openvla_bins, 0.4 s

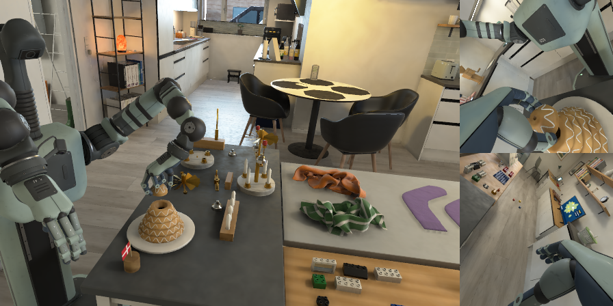R -287 147 534, -6 91 41, 83 28 -49, 81, tips 13 -10 103, 18 89 104, 3 90 105, -11 90 102. L -204 103 892, -7 91 42, 87 -15 47, 41, tips 12 -12 104, 20 -66 105, 5 -65 105, -8 -36 47. Base. Camera 616, 6 -91 -41

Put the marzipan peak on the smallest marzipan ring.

128 128 128 128 128 128 255 128 128 128 128 128 128 128 128 128 128 128 128 131 143 124 128 134 131 83 128 128 128 128 128 128 128 128 128 128 128 128 128 128 128
